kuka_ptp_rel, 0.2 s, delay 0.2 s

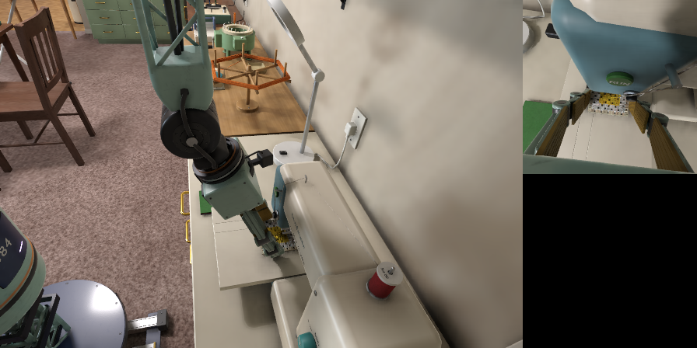R joints 7 42 136 -7 -24 1, 710 -66 97, 44 0 -90, 0 -100 0, 91. Torso joints 145. Camera 570 -442 632, 20 71 -67, 97 -21 7

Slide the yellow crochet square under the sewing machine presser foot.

PTP_REL {A1 0.07, A2 -0.02, A3 -0.08, A4 -0.35, A5 0.23, A6 0.32}
GRIP(106.1)
